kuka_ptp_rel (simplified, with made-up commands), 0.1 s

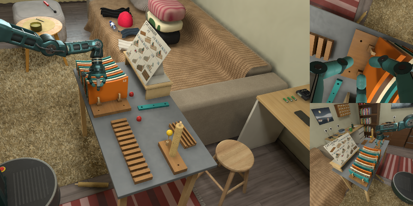R joints -11 50 34 -37 -99 -69, 595 43 990, 0 1 -100, 18 98 1, 33, tips 0 -25 153, 21 12 152, -21 12 153. Torso joints 838. Base. Camera 283 -1204 2014, 37 65 -66, 91 -41 11

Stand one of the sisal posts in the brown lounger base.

PTP_REL {A1 0.00, A2 -0.24, A3 0.44, A4 -0.07, A5 0.01, A6 -0.34}
GRIP(47.7)
